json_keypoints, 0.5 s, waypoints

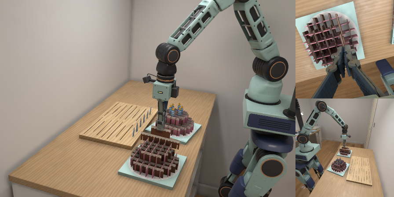R 410 303 159, 1 -1 -100, -8 -100 1, 1. Base. Camera 212 1281 669, 24 -90 -37, -96 -28 6
{"arm": {"points": [409.4, 303.9, 279.2, 411.0, 313.7, 159.1, 409.2, 292.4, 159.2]}, "base": [0.0, 0.0, 0.000]}

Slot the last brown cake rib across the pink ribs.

{"arm": {"points": [408.9, 304.5, 266.2, 410.5, 313.7, 146.1, 408.8, 293.8, 146.2]}, "base": [0.0, 0.1, 0.000]}
